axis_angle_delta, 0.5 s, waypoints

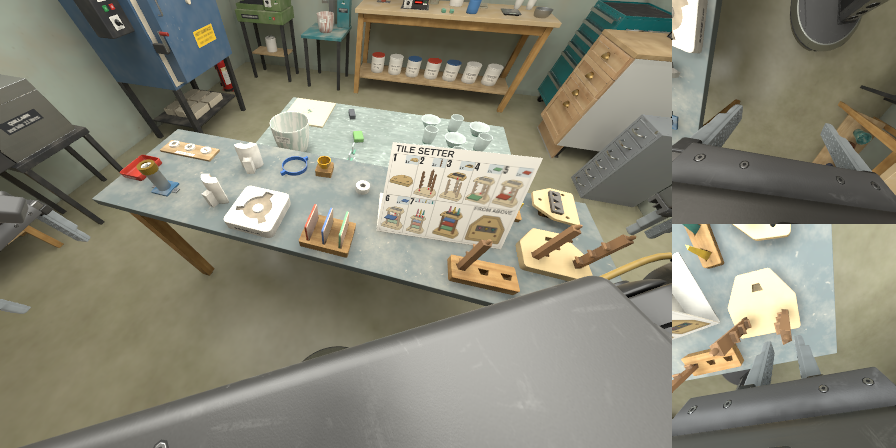R 224 -823 217, 1 1 -100, -51 -86 -1, 30. L 380 380 345, 0 0 -100, -94 35 0, 110. Base. Camera 120 -19 671, 56 -15 -81, -25 -97 0

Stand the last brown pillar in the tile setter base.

right position: 2.3 9.8 2.6; rotation: -0.01 0.01 1.00 25.4; gripper: 4.0
